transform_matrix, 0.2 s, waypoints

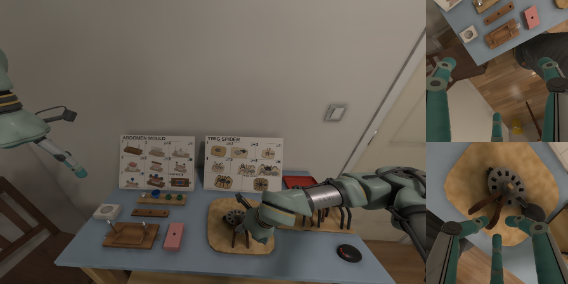R 408 -127 93, 29 11 -95, 22 -98 -4, 33, tips 0 -25 146, 21 12 147, -21 12 147. L 368 400 396, 0 0 -100, 0 -100 0, 142, tips 0 82 147, 71 -41 147, -71 -41 147. Base. Camera 116 2 627, 87 1 -50, 1 -100 0
right matrix: 0.933 0.216 0.289 0.408 0.193 -0.975 0.106 -0.127 0.305 -0.043 -0.952 0.093; gripper: 0.033; thumb: 0.000 -0.025 0.146; index: 0.021 0.012 0.147; middle: -0.021 0.012 0.147
left matrix: 1.000 0.001 -0.002 0.368 0.001 -1.000 0.000 0.400 -0.002 0.000 -1.000 0.396; gripper: 0.142; thumb: 0.000 0.082 0.147; index: 0.071 -0.041 0.147; middle: -0.071 -0.041 0.147
base: 0.000 0.000 0.000

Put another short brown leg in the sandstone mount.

right matrix: 0.951 0.130 0.279 0.415 0.109 -0.990 0.089 -0.150 0.288 -0.054 -0.956 0.128; gripper: 0.024; thumb: 0.000 -0.020 0.146; index: 0.018 0.010 0.147; middle: -0.017 0.009 0.146
left matrix: 1.000 0.001 -0.002 0.368 0.001 -1.000 0.001 0.400 -0.002 -0.001 -1.000 0.396
